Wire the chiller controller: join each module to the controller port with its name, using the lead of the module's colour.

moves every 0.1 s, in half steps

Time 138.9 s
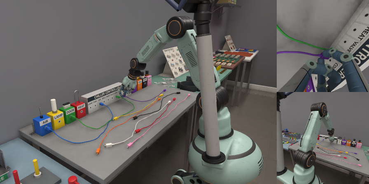C519 R476620568463589525426455550019t500528600i512501644m488501643e549509505

R494506503
hold
hold
hold
R505504510503500503500
R508506521506500505500
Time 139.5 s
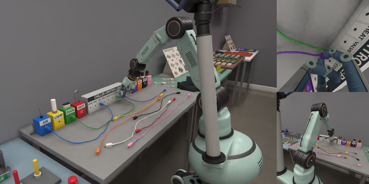C519 R476621569462589526427454550019t500528600i512501644m488501643e548509506

R508506527504498507500
R504504525504498507500
R498502520
R493502510
R492500506
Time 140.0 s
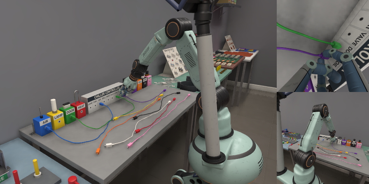C519 R476622574458586529429449548019t500528600i512501644m488501643e548511509

R493500504
R493500504
R492500506
R490502507
R490502507
